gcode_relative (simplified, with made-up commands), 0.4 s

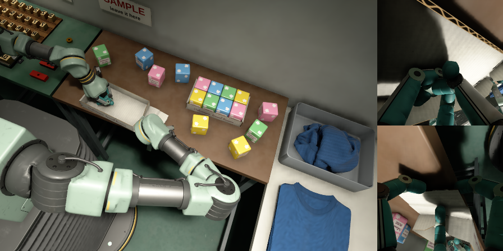R 368 -278 0, 36 12 -93, -56 82 -11, 46, tips 0 -31 133, 27 16 133, -27 16 133. L 410 -60 -6, -2 -43 -90, 83 -52 23, 35, tips 0 -32 98, -16 8 123, 15 21 106. Base. Camera 5 -469 907, 44 8 -90, 36 -93 9

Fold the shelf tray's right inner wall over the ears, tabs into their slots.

T1 G91 G1 X7.7 Y6.7 Z13.6 A5.3 B5.8 C3.1 S45.9
T1 M100 (index) 0.9 0.7 1.1
T2 G91 G1 X0.0 Y0.0 Z0.0 A0.0 B0.0 C0.0 S19.8
T2 M100 (middle) 2.0 0.0 0.5
